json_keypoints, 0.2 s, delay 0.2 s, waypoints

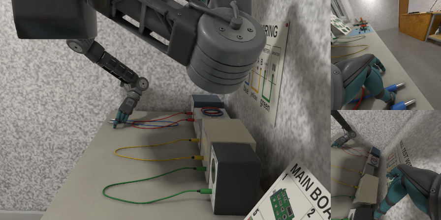R 390 -96 464, 8 -10 -99, 60 80 -3, 96, tips 15 -12 123, 21 106 124, 4 106 125, -13 107 122. L 174 490 14, -41 13 -90, 29 96 0, 48, tips 15 -4 123, 15 -89 124, 6 -44 74, -10 -40 66. Base. Camera 59 -849 495, 25 92 -30, 97 -25 2
{"right": {"points": [380.2, -83.6, 583.0, 355.6, -142.6, 466.0, 424.9, -49.6, 462.1], "thumb": [15.0, -12.0, 123.1], "index": [21.1, 105.7, 124.2], "middle": [4.0, 106.3, 125.3], "ring": [-12.5, 106.7, 121.6]}, "left": {"points": [223.4, 475.3, 122.2, 184.0, 522.7, 13.8, 164.0, 457.9, 14.0], "thumb": [15.3, -3.8, 123.5], "index": [15.3, -89.5, 124.0], "middle": [6.0, -43.7, 74.0], "ring": [-9.9, -40.2, 65.7]}, "base": [0.0, 0.0, 0.000]}

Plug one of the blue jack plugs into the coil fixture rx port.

{"right": {"points": [380.0, -83.5, 582.5, 355.4, -142.5, 465.5, 424.6, -49.5, 461.6]}, "left": {"points": [218.3, 457.3, 121.7, 178.8, 504.5, 13.3, 159.2, 440.3, 13.3], "thumb": [13.6, -4.5, 123.5], "index": [15.3, -88.8, 123.8], "middle": [5.7, -43.8, 73.7], "ring": [-9.9, -40.3, 65.5]}}
